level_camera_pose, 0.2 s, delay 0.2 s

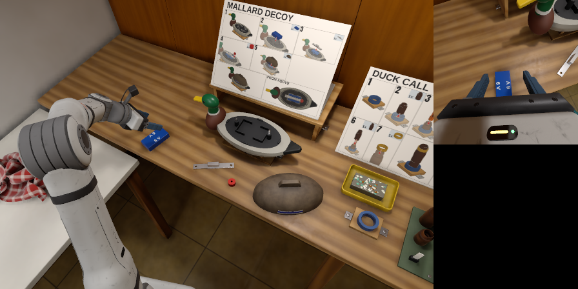R -302 780 697, 45 79 42, 68 0 -73, 74. Base. Camera 900, -7 80 59, 100 9 0
R424695424545579542568500427074 B500500500

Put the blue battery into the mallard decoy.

R422711425543579543570500429074
